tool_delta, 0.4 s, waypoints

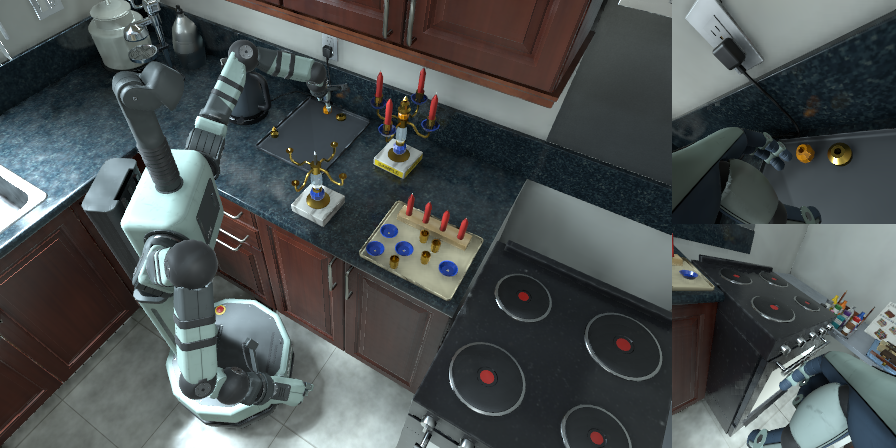R -106 1074 382, 10 91 40, 97 0 -24, 32, tips 13 9 104, 12 70 105, 5 37 62, -9 34 55. L -46 1082 1423, 19 98 5, 19 1 -98, 50, tips 13 -8 104, 20 -71 105, 5 -71 105, -8 -34 55. Base. Camera 1212, -1 78 62, 100 1 0

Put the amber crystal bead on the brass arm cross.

R500500500500500500499i500500500m500500500r500500500 L492402561506501469499t500500500i500500500m500499500r500500500 B500500500
